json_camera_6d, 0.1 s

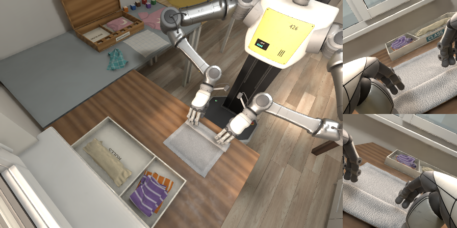R 142 28 863, 0 77 64, -62 50 -60, 52, tips 13 17 134, 25 85 135, 7 85 135, -12 86 131. L 241 99 823, -34 52 78, 61 -51 61, 52, tips 13 -17 135, 25 -85 136, 7 -85 136, -12 -86 131. Base. Camera 774, 6 -56 -83
{"right": {"position": [0.142, 0.028, 0.863], "rotation": [0.787, 0.391, -0.477, -0.617, 0.505, -0.604], "gripper": 0.052, "thumb": [0.013, 0.017, 0.134], "index": [0.025, 0.085, 0.135], "middle": [0.007, 0.085, 0.135], "ring": [-0.012, 0.086, 0.131]}, "left": {"position": [0.241, 0.099, 0.823], "rotation": [-0.714, -0.684, 0.149, 0.612, -0.507, 0.607], "gripper": 0.052, "thumb": [0.013, -0.017, 0.135], "index": [0.025, -0.085, 0.136], "middle": [0.007, -0.085, 0.136], "ring": [-0.012, -0.086, 0.131]}, "base": [0.000, 0.000, 0.000]}

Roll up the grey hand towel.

{"right": {"position": [0.142, 0.028, 0.864], "rotation": [0.787, 0.392, -0.476, -0.617, 0.504, -0.605], "gripper": 0.051, "thumb": [0.013, 0.018, 0.134], "index": [0.025, 0.084, 0.135], "middle": [0.007, 0.084, 0.135], "ring": [-0.012, 0.085, 0.131]}, "left": {"position": [0.241, 0.100, 0.823], "rotation": [-0.714, -0.684, 0.149, 0.613, -0.508, 0.605], "gripper": 0.052, "thumb": [0.013, -0.018, 0.134], "index": [0.025, -0.084, 0.136], "middle": [0.007, -0.084, 0.135], "ring": [-0.012, -0.085, 0.131]}, "base": [0.000, 0.000, 0.000]}
